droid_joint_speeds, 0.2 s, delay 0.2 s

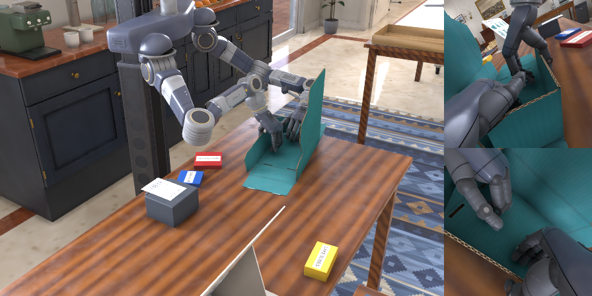R joints 36 68 -90 108 45 -90 75, 441 -91 788, -20 2 -98, 98 -7 -20, 30, tips 15 24 124, 22 69 125, 4 69 125, -12 70 121, -27 91 109. L joints 28 54 -68 60 108 -73 -65, 502 7 771, -21 -38 -90, -12 92 -37, 0, tips 60 -93 84, 23 -58 116, 5 -61 121, -12 -57 115, -31 -56 103. Torso joints 461. Base. Camera 821 -1569 1596, -31 82 -48, 94 34 -3

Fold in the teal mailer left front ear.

[-0.01, 0.00, 0.01, -0.03, 0.01, 0.01, -0.01, 0.69, 0.000, 0.000, 0.000, 0.000, 0.000, 0.000, 0.000, 0.000, 0.000, 0.000, 0.000, 0.000, 0.000, -0.034, 0.002, 0.00, 0.00, 0.00, 0.00, 0.00, 0.00, 0.00, 1.00, 0.000, 0.000, 0.000, 0.000, 0.000, 0.000, 0.000, 0.000, 0.000, 0.000, 0.000, 0.000, 0.000, 0.000, 0.000, 0.000, 0.000, 0.000, 0.00]
